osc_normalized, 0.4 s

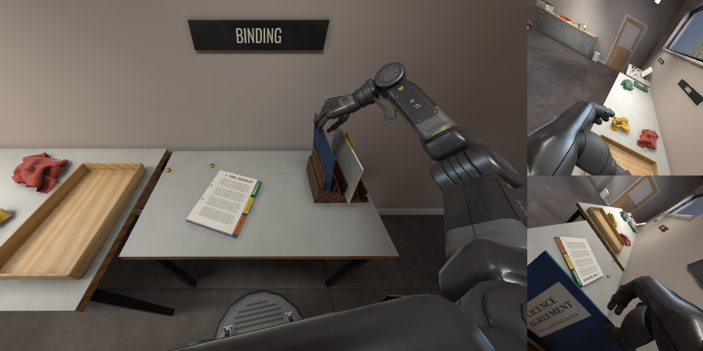R 575 -330 1099, 30 10 -95, 7 99 13, 21, tips 15 29 124, 24 65 125, 6 64 125, -10 40 66, -21 39 60. L 236 466 1393, 84 28 -48, 34 -94 6, 96, tips 15 12 123, 21 -106 124, 4 -106 125, -13 -107 122, -28 -104 102. Base. Head -10 48. Camera 69 -14 1464, 66 -12 -74, -17 -98 0

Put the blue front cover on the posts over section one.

[-0.002, -0.023, -0.158, -0.001, -0.012, 0.000, 0.57, 0.000, 0.000, 0.000, 0.000, 0.000, 0.000, 0.000, 0.000, 0.000, 0.000, 0.000, 0.000, 0.000, 0.000, 0.000, 0.000, 0.000, 0.000, 0.000, 0.000, 0.000, -1.00, 0.000, 0.000, 0.000, 0.000, 0.000, 0.000, 0.000, 0.000, 0.000, 0.000, 0.000, 0.000, 0.000, 0.000, 0.000, 0.000, 0.000, 0.000, 0.000, 0.000]
